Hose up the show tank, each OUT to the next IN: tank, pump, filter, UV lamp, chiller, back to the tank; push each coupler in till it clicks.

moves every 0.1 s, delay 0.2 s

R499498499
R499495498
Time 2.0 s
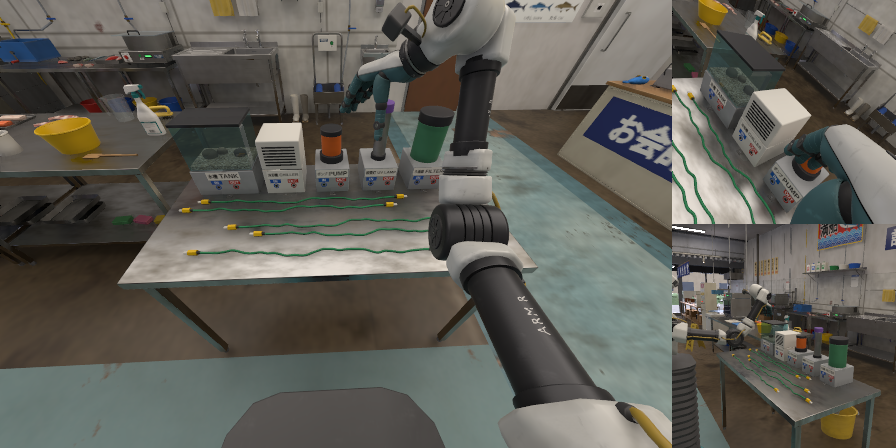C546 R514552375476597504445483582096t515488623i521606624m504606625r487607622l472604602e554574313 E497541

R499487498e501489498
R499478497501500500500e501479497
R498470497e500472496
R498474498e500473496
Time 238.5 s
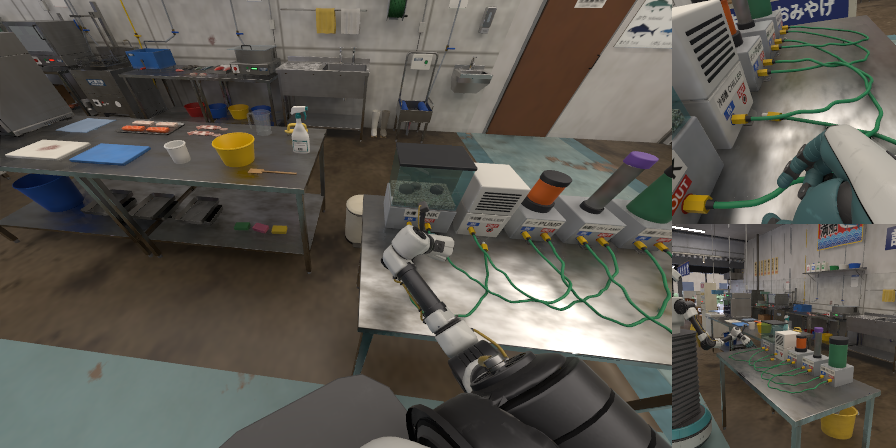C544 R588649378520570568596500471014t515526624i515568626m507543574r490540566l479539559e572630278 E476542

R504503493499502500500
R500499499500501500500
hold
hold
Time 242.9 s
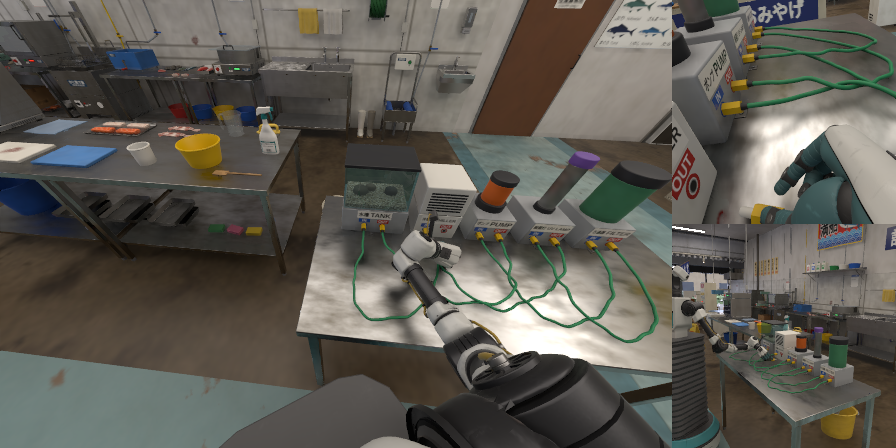C544 R603663383530572563590500457006t518530625i516560626m506543574r490540566l479539560e571628284 E476542

R509502493499507500500t494506499
R507502494499505500500t493501499i499506500l500500499
R505501495499503500500t493495498i499510500
R503501496t493495498
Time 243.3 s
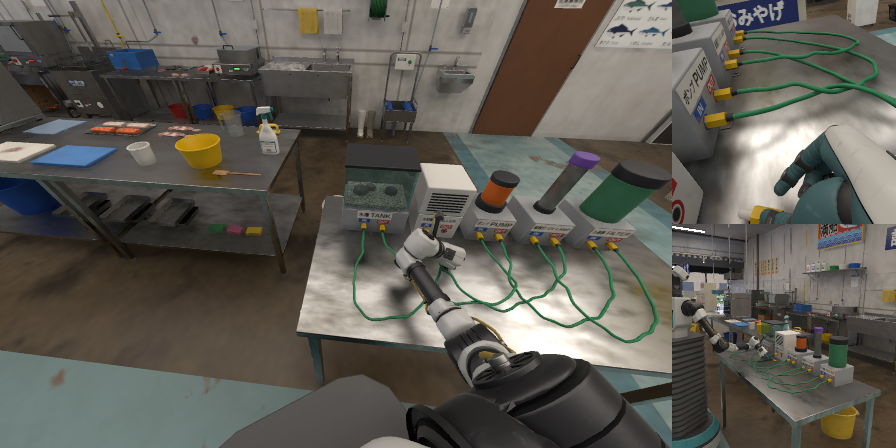C544 R607663381535572560586501449008t517529626i515560626m506543574r490540566l479539560e572627286 E476542

R500498495500501499500t493497498
R497494493501501498500t493499498
R494491488
R492490485
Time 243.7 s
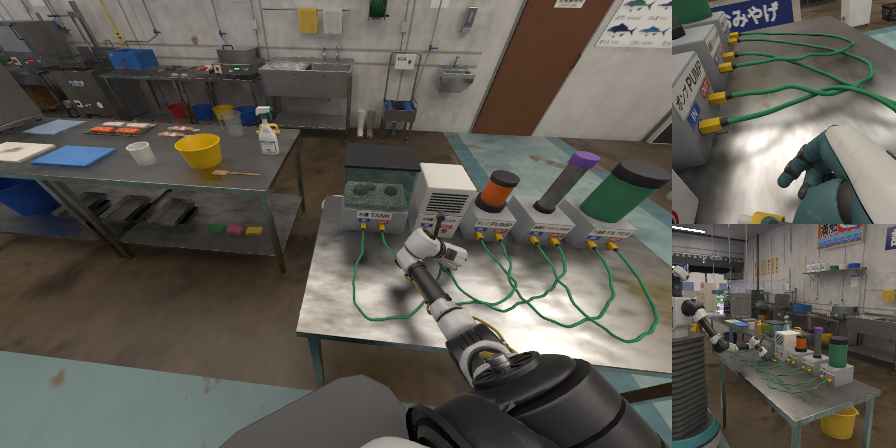C544 R607662379537571560585500448017t513523624i515569626m506543574r490540566l478539559e573627284 E476542

R492491486t502500501
R494494489t504501502
R496496494t504501502
Rt503501501
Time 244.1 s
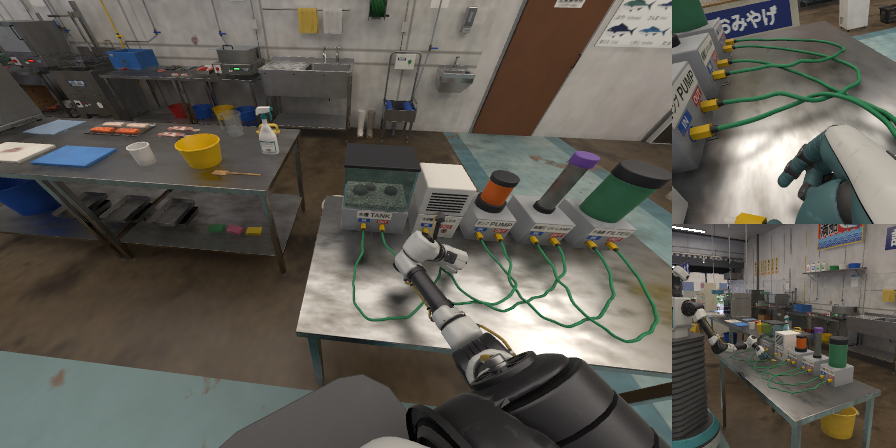C544 R604660374537571560585500447018t512523624i515569626m506543574r490540566l478539559e575628280 E476542

hold
R499499499
hold
hold
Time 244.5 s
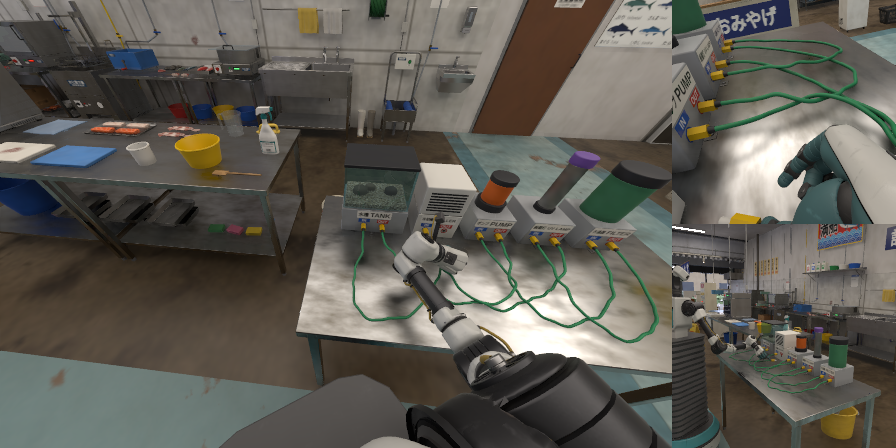C544 R604660374537571560585500447017t515524625i515569626m506543574r490540566l478539559e575628280 E476542

hold
hold
R500499508500498503500
R500501517500496506500
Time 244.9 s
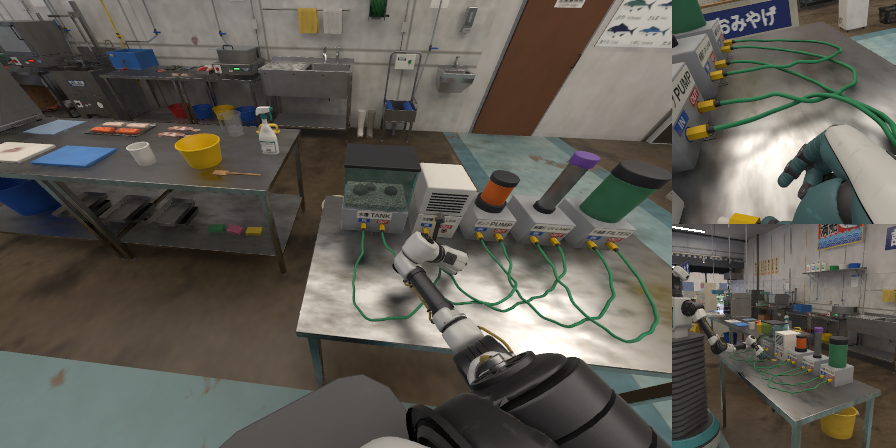C544 R604660374537571560585500447017t515524625i515569626m506543574r490540566l478539559e575628280 E476542

R500507520501496508500
R499514517501496508500
R499514510500497506500
R499510504
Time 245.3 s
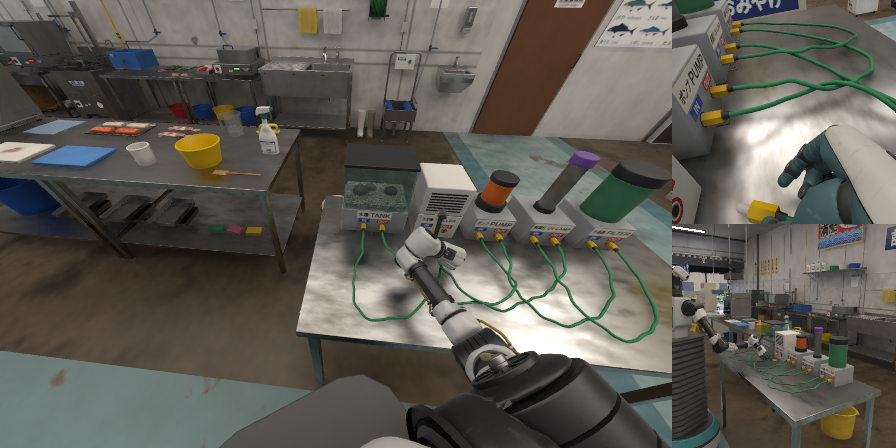C544 R604663381527573562587509452017t515524625i515569626m506543574r490540566l478539559e574627284 E476542

R499505500
hold
hold
Rt500507500i500494500
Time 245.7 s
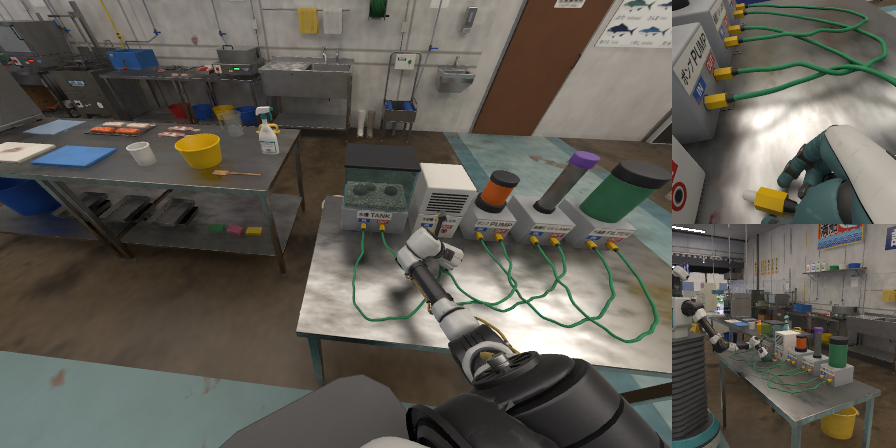C544 R604666382525574563588510453017t515524625i515568626m506543574r490540566l478539559e574627285 E476542

hold
Rt500506500i500494500
Rt500506500i500494500
Rt500506500i500494500
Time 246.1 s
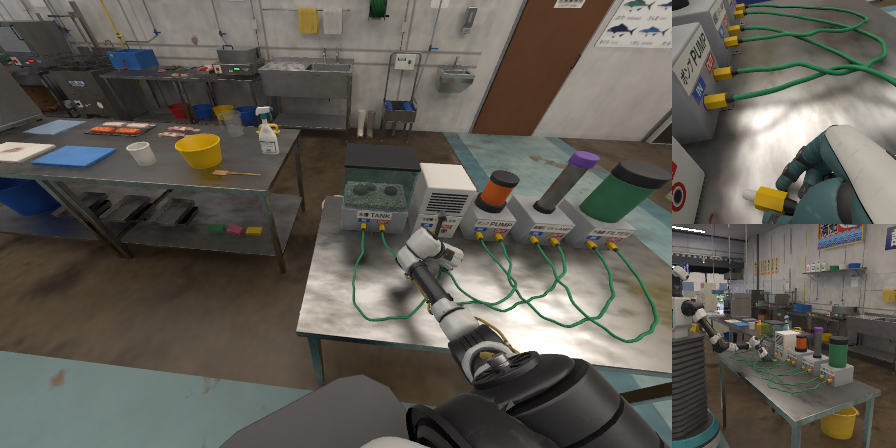C544 R604666382525574562588510453009t515530625i516564626m507543574r490540566l478539559e573627285 E476542

Rt500502499i500497499
Rt501510496i501489496m500500499r500500499l501500499
Rt502519493i503481493m500500497r500500497l501500497
Rt503524491i504478491
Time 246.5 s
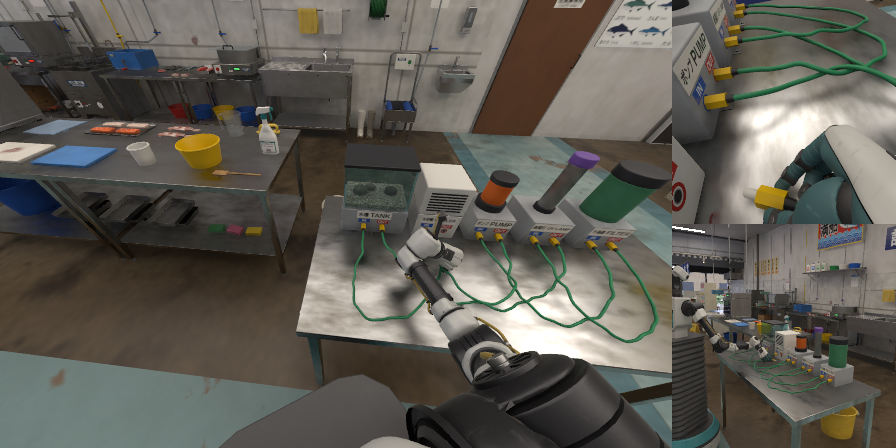C544 R604666382525574562588510453005t515532625i516561626m507543574r490540566l479539559e573627285 E476542

Ri504478491m500500497r500500497l501500497
Rm500500497r500500497
Rt501516495i501484494m500500497l500500498
Rt502519494i502482493m500500497r500500497l500500498
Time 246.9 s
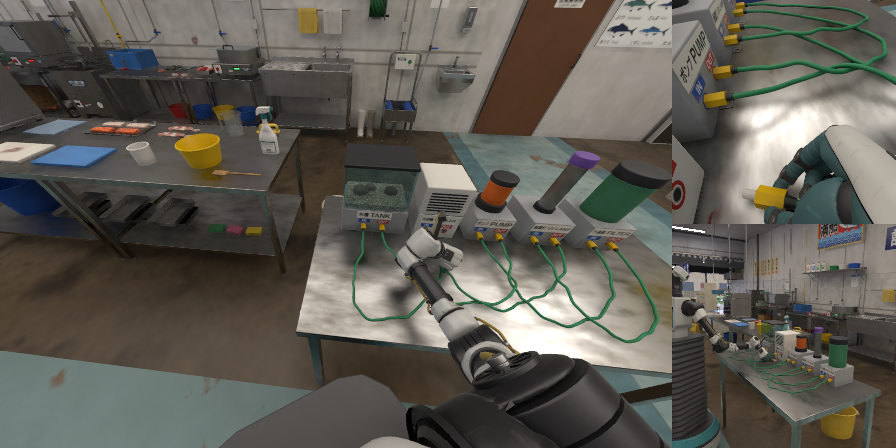C544 R604667382525574562588511453003t515533624i517560626m507543570r490540562l479539556e573627284 E476542

Rt502521493i502480492m500500497l500500498
R500495499t503523491i503478490m500500497r500501497l500501498
R500489500500498499500t502521493i502480492m500500497l500501498
R501483502499494498500t502519494i500482493
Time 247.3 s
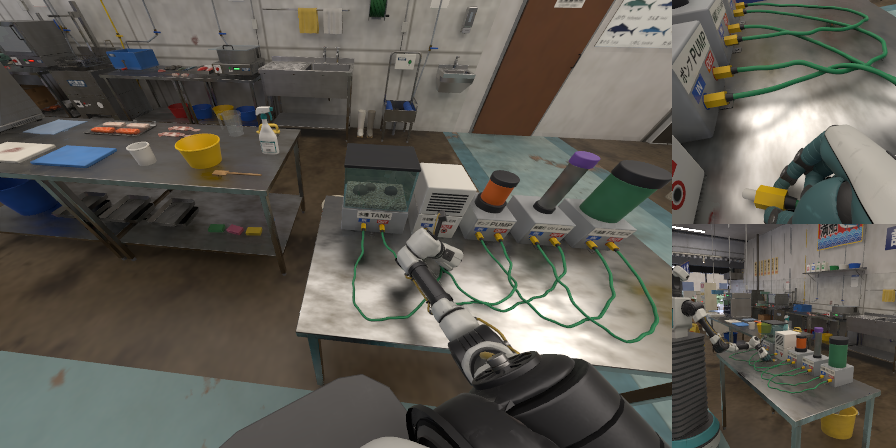C544 R604666382524574562588511453004t515533624i517560626m507544566r490540559l479540553e573627284 E476542

R502481504498488497500t501512496i497489496m500501498r499501498l500501499
R504483507498485496500t502511497i501490497l500501499
R505486511498484495500m500501499r500501499
R505490513498486495500r500502499
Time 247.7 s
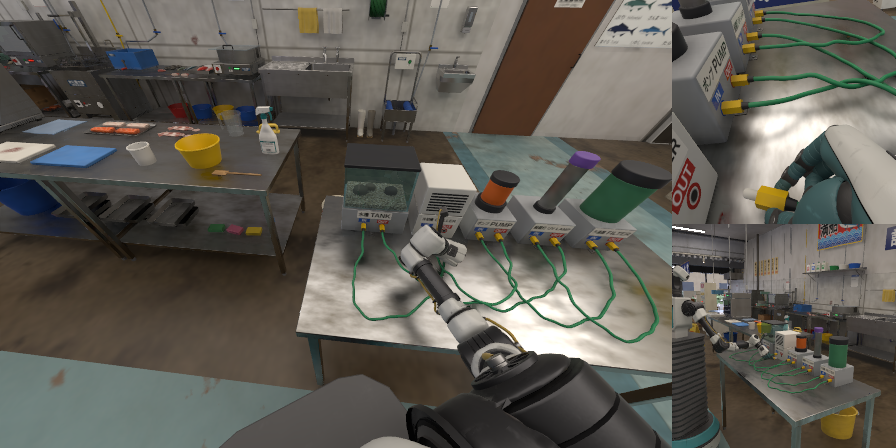C544 R604661383520575563593507463005t514532625i516560625m507544563r490541557l478541552e577626283 E476542

R504493512499488496500
R503496508499491497500
hold
hold
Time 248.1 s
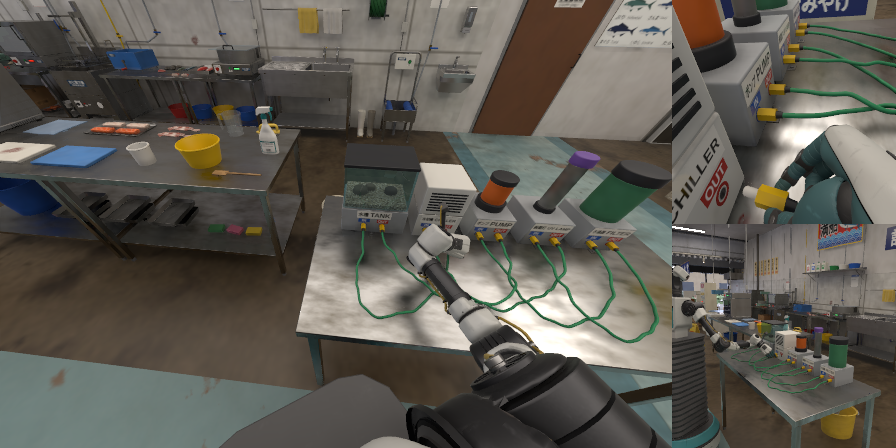C544 R606658389512575565598500482005t515532625i516560626m507545563r490543556l478541551e583623282 E476542

hold
R499498500
hold
hold
R500499502498498500500
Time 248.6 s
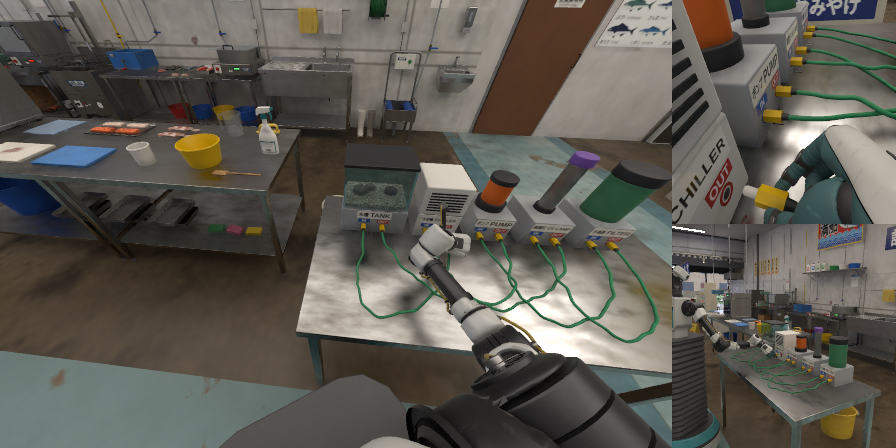C544 R606658389511575565599500483005t515532625i516560626m507545563r490543556l478541551e583622282 E476542

R500501506495494501500
R501500509494492501500
R501500509495493501500
R500498508t500512497
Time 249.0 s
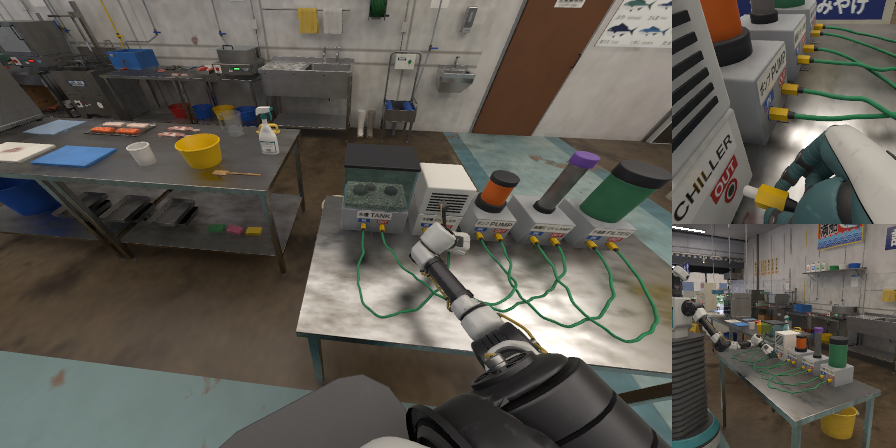C544 R606659391506579561599500489005t515532625i516560626m507545563r490543556l478541551e583621284 E476542

R500498507
R499497506
R499497505
R499498505
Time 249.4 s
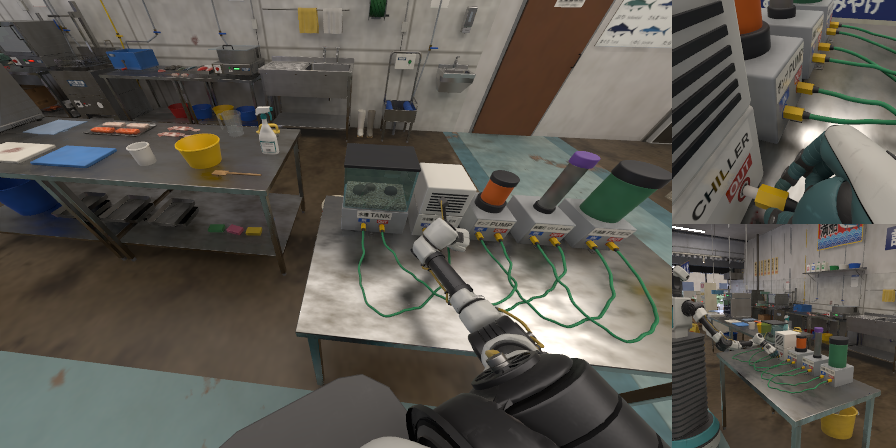C544 R607659395504580560600500492005t515532625i516560626m507545563r490543556l478541551e581621287 E476542

R499497506
R499497507t501514495i502486495
R499496507t502516495i503484494
R498497507t503518494i503481493
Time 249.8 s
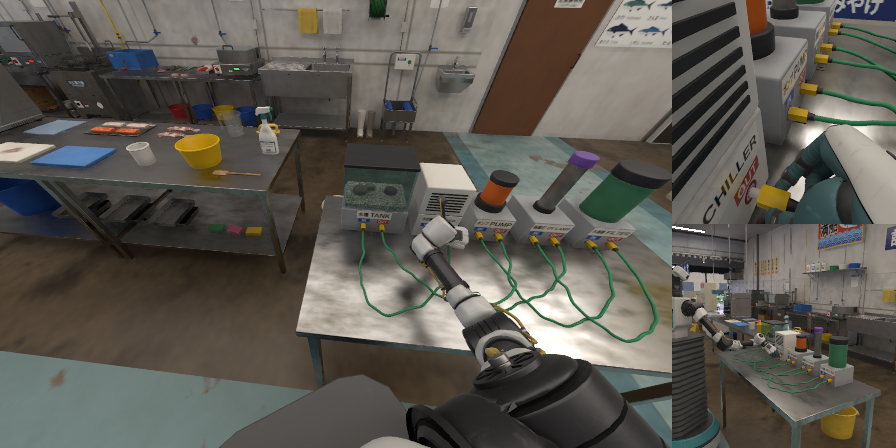C544 R607659396504580559600500492005t513533625i515561626m507545563r490543556l478541551e580621289 E476542

Rt504520493i504479492
R498497503t504522492i504477491
Rt505523491
Ri504476490
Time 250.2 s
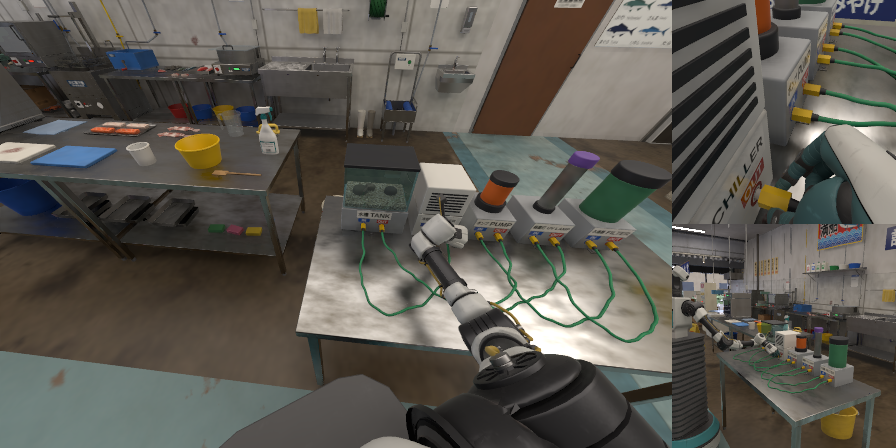C544 R607659398505581559600500492004t513533624i516561626m507545563r490543556l478541551e579621290 E476542

Rt503516495i503483494
R499498502t501504499i500494498
R499497501t499498500i496501499
Rt500496500i498503500
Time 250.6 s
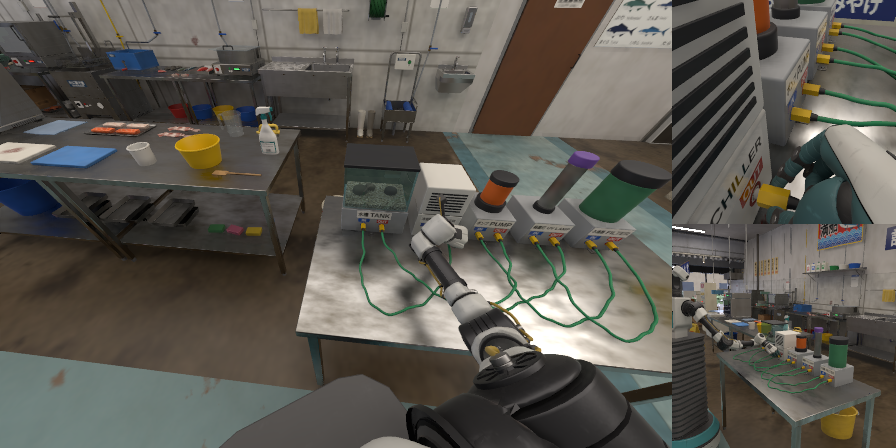C544 R607659398505580559600500492004t512533624i517561626m507545563r490543556l478541551e579621291 E476542

R499498499t501495500i499505500m500500501
R499500496504500499500t502494500i499505500m500500502r500499502l501498503
R499501493508501499500t502496500m500499507r500498506l500498505
R499502490510502499500i500501500m500500506r500498505l500499504
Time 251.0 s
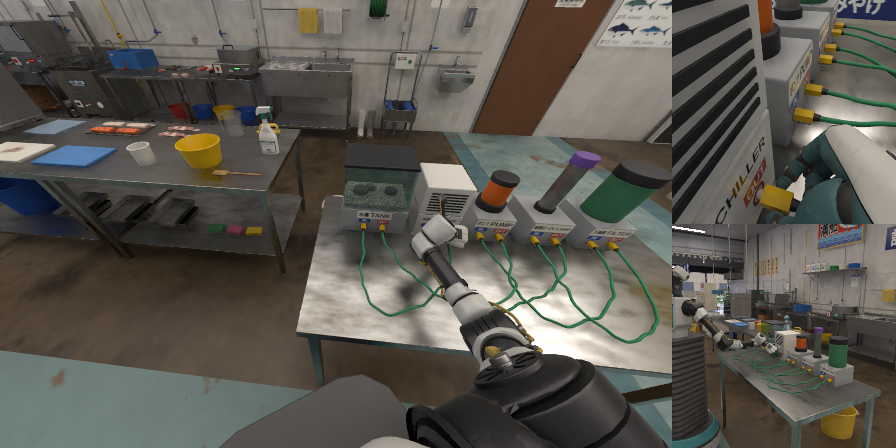C544 R607659397505579561600500492013t513528624i515567626m507545564r490543556l478541552e580621289 E476542

R499501489510502499500t501506500i500494500m499499509r500499508l500499506
R498501487509501500500t501505500i500494500
R498500486508501500500t501505500i500494499m500500504
R499499490505501500500t500504500i500494500r500500501
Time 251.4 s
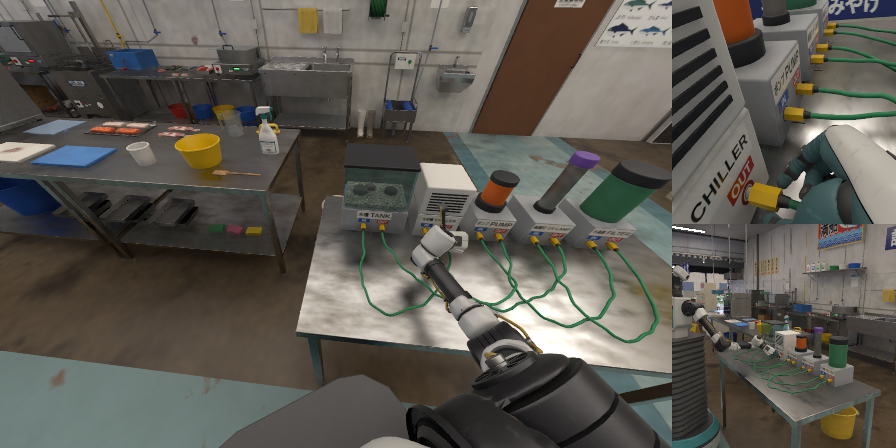C544 R607660394507570571600500490008t515530624i515564626m506543573r490540565l478539559e582623282 E476542

Ri500495500
Rt500503500i501495500
Rt500504500i501494500
Rt500504500i501494500
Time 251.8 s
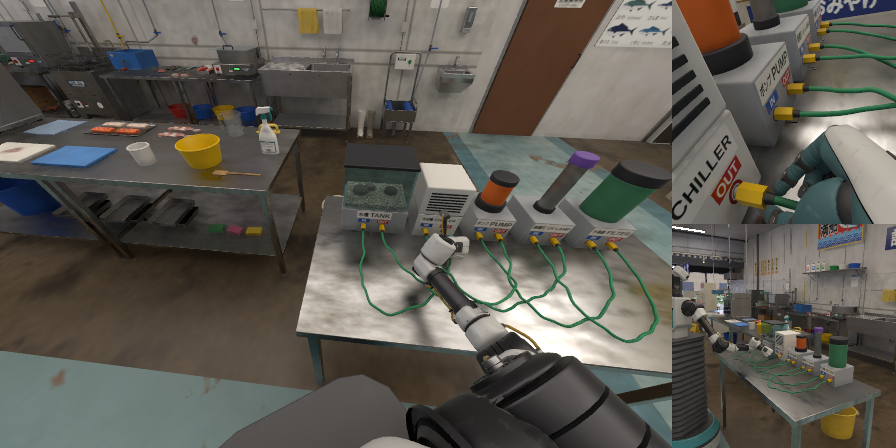C544 R606660392507567574599501489002t515534624i516558626m506544575r490541566l478539560e584623279 E476542

Rt500502500i500497499
Rt501513496i502485495m500500498r500500498l501501499
Rt503524491i505475489m500500497r500500497l501500497
Rt504531486i506468484m500500497r500500497l501500497
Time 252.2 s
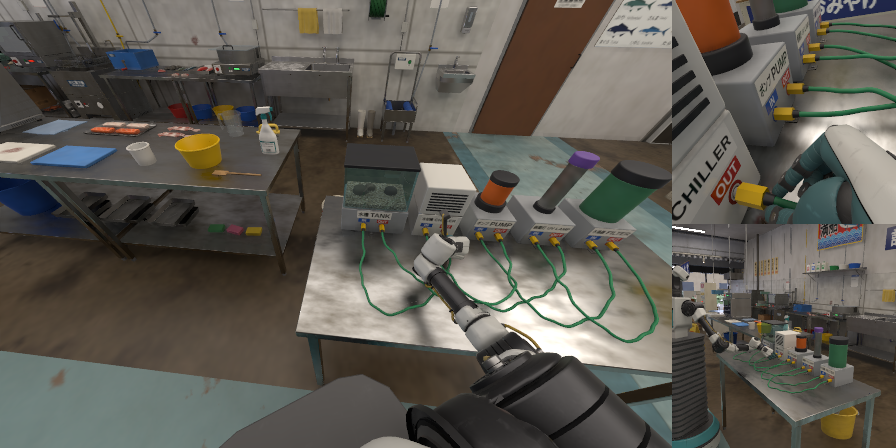C544 R607660392507567574599501489000t515535625i516556626m506544575r490541566l478539559e584623279 E476542

R498498501t504531486m500500497r500500497l501500497
R498497505m500500497r500500497l501501497
R498496508m500500497r500500497
R498495511501499500500m500500497r500500497l500500498
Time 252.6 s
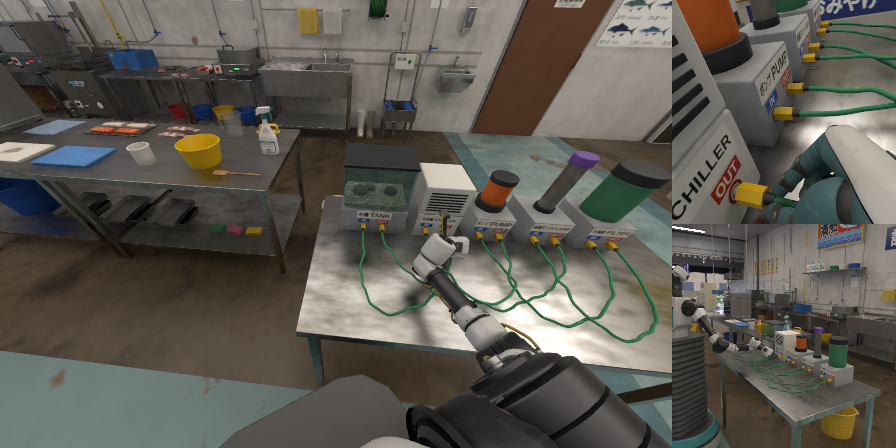C544 R606660392508568573599501489000t515536624i516555626m507544570r490540561l479539555e583623280 E476542

R497494513m500500497r500501497l500500498
R497495514m500500497l500500498
R497495514m500500497r500501498l500501498
R497496511m500500497
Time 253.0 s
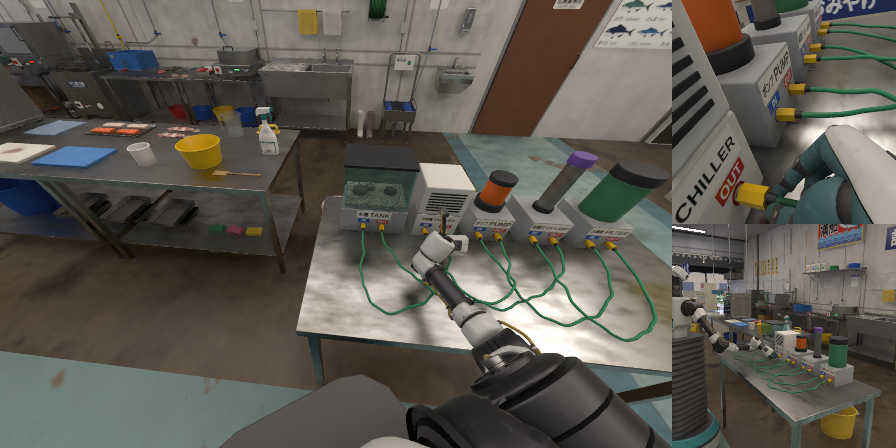C544 R606659394508567573599501489000t515536624i516555626m507544567r490541558l479540553e583623282 E476542

hold
Rm500501498r499501499l500501499
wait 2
R497496507501499500500t504525489i505473487m500500501l500500501
R499497501501500500500t502507497i502492496m500499505r500500503l501498502
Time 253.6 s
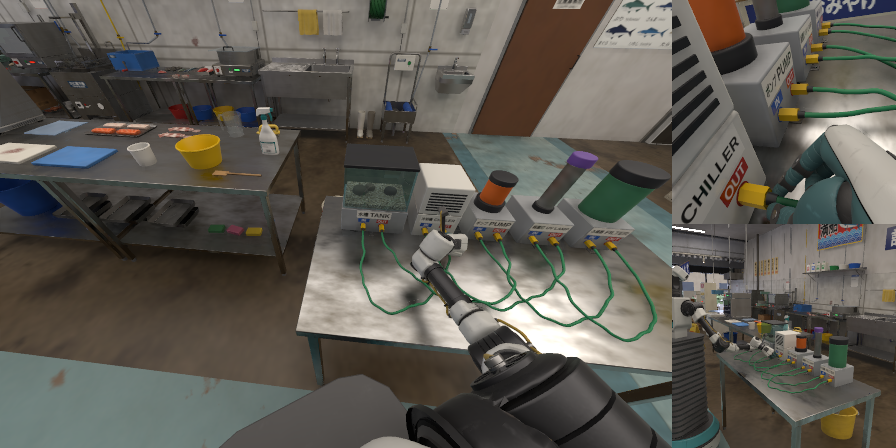C544 R606659395508568573599501489000t514537624i516556626m507545563r490542556l478541551e581623284 E476542

R499498499500500501500t501488500i500513499m500498509r501497506l501498504
R499497499t501482500i499519499m500499506r500499505l501498507
R498488496t501480501i499521499r500499503
R497477489t500490500i499511500m500500502r500500502
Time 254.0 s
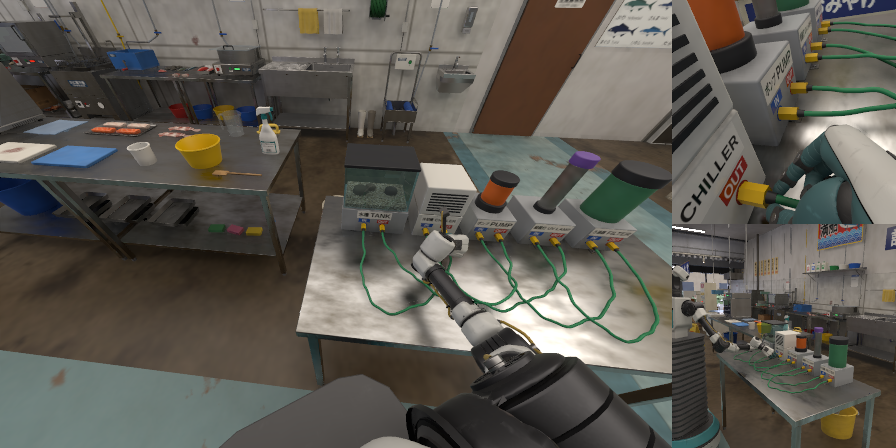C544 R606660393507568573599501489005t515532624i516561625m507543569r490540560l479539554e582623281 E476542

R492466481i500502500m500500504r500500502l500500502
R486460473r500500502
R480465464r500500502
R475476457t500501500r500500502
